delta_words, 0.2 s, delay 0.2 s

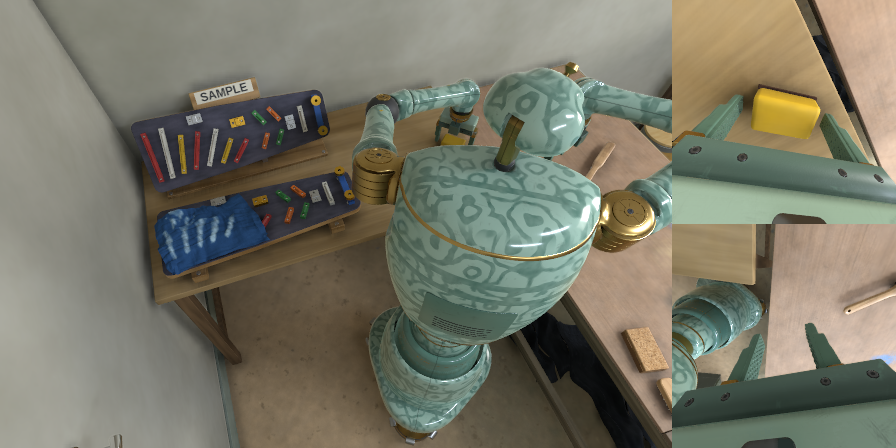R 561 938 817, 0 100 -1, 78 0 62, 53. L 341 1096 1025, 0 100 0, 88 0 -48, 100. Base. Camera 1120, -4 84 54, 100 5 0

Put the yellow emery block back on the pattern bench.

L up 18 away 1 B500500500
